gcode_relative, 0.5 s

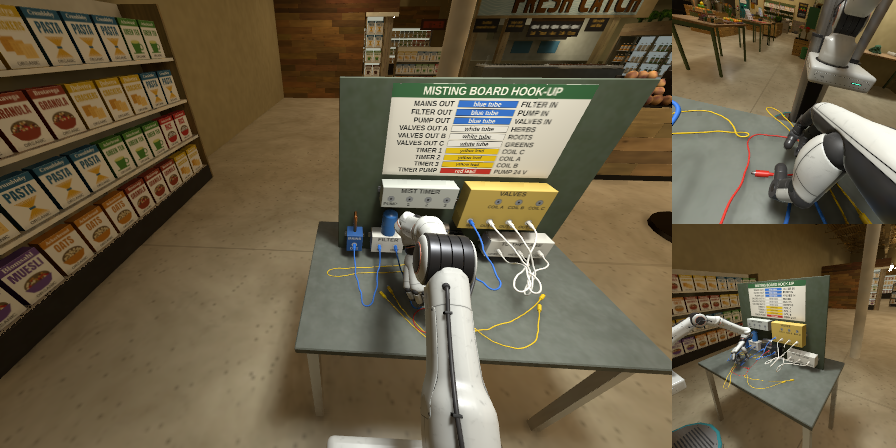R 588 -173 836, -9 -40 -91, -99 16 2, 16, tips 24 40 155, 24 93 157, 9 62 105, -14 57 94, -30 56 84. Base. Camera 30 160 1584, 80 3 -59, 4 -100 0

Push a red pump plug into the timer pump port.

G91 G1 X24.9 Y-3.7 Z-19.2 A0.2 B-0.4 C-4.2 S16.7
